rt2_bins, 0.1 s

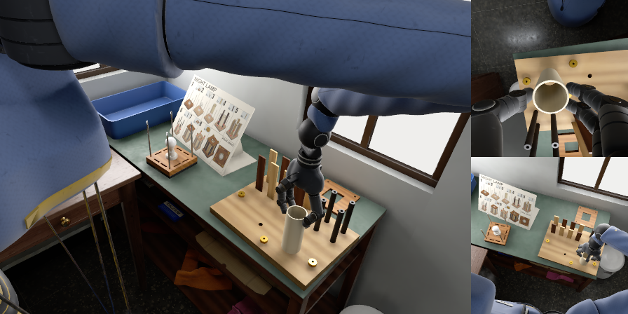R 530 -444 943, 0 0 -100, 37 93 0, 50, tips 0 -36 176, 15 37 178, -15 35 178. Camera -178 -670 1611, 70 44 -56, 56 -83 5

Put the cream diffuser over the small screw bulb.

0 128 128 129 128 128 128 196 128 128 128 128 128 128 128 128 128
